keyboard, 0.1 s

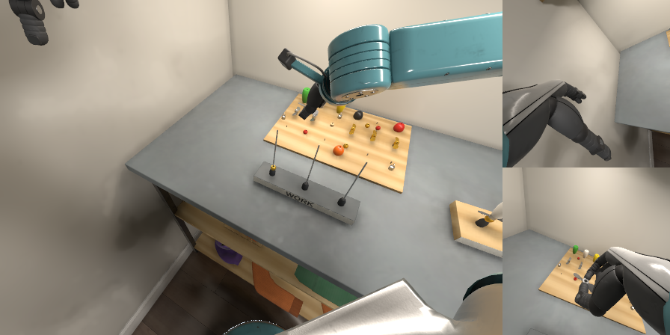R 126 292 406, -27 93 26, 58 -6 81, 2, tips 18 34 106, 19 57 108, 7 45 62. L -223 73 287, -14 99 -2, 27 2 -96, 96, tips 15 12 123, 21 -106 124, 4 -106 125. Base. Head -19 50. Camera 1318, 0 77 64, 100 0 0

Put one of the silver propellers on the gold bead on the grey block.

R> a8 r4 s11 q4 x2
